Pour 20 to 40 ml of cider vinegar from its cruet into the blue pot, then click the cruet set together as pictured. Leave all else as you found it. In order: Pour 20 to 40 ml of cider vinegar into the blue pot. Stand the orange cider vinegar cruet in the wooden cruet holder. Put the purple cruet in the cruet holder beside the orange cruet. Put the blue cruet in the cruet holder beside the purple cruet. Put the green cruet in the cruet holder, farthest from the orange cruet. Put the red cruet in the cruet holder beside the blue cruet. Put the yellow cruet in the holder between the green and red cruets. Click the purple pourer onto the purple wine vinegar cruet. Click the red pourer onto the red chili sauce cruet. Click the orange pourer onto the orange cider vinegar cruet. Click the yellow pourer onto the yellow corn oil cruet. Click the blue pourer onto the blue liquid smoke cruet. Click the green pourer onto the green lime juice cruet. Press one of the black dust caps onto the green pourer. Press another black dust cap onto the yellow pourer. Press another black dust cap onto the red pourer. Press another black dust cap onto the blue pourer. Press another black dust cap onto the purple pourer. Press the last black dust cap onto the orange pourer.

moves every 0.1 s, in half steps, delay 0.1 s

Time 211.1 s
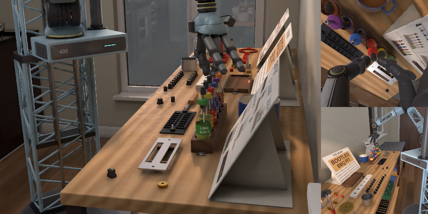C517 R536583611503600493544493411011t500481676i530624657m500516678r470624657e432469648

R499502498t500505500m500496500
R500510500t500505500m500496500
R500518500t500505500m500496500
R500524500t500505500m500495500
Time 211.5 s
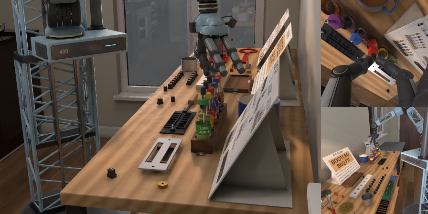C517 R536584611502600495544495410001t500487676i530624657m500511678r470624657e433470647

R499530498t500504498m500492497
R500536497i500498501r500499501
R499536496i500498502r500498502
Ri500498502r500497502
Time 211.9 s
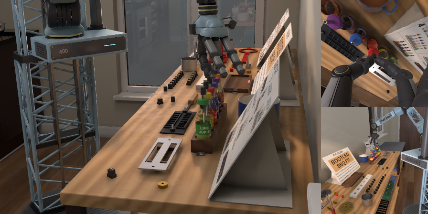C517 R536585611503600495544494410000t500488674i530623658m500511677r470624658e433470647

Ri500496503
Ri500498502r500499501
R500530497t500503500m500494499r500498501
R500516497t500501500i500502498m500498500r500499501
